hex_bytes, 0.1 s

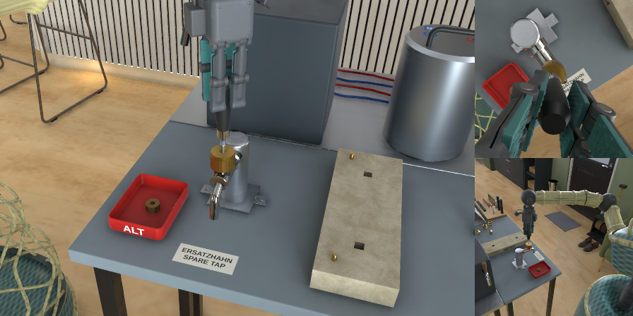R -10 338 626, 1 100 0, 36 -1 -93, 23. Camera 595, 2 59 81, 100 -3 0

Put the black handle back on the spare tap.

7FF7FF81C800800800FF7
